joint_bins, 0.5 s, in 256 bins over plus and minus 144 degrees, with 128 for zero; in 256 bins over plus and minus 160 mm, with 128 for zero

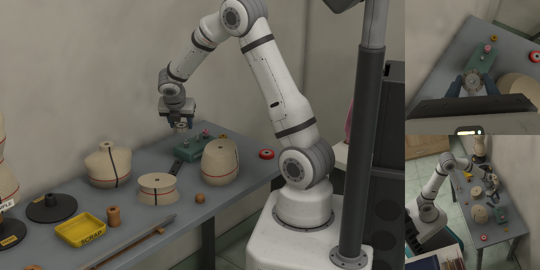R joints 23 26 112 -49 35 -83, 520 -301 142, 7 -50 -86, -99 -16 1, 49. Torso joints 371. Base. Camera -137 1316 984, 30 -84 -45, -94 -33 -2

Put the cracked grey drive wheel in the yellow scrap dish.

116 125 131 128 128 129 92 128 128 128 128
